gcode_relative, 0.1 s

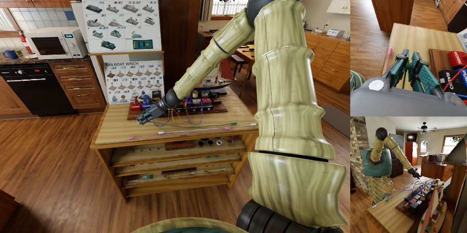R 751 -182 94, 36 71 -60, 86 -50 -8, 11. Base. Head -29 39. Camera 125 -43 620, 67 -38 -64, -49 -87 0

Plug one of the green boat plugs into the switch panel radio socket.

G91 G1 X7.4 Y-4.0 Z9.3 A-2.8 B2.6 C-1.1 S0.0
